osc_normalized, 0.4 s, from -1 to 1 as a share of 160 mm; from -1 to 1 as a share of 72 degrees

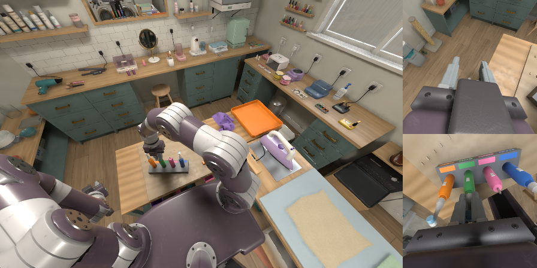R 413 47 176, -13 5 -99, -40 -92 0, 13. L 367 366 215, 71 42 -57, 36 -91 -22, 44. Base. Camera 10 -29 867, 53 -25 -81, -42 -91 0

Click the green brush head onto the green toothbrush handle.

[-0.009, 0.001, 0.042, 0.000, 0.002, 0.000, 1.00, -0.004, -0.001, 0.002, 0.000, 0.000, 0.000, 0.07, 0.000, 0.000, 0.000]
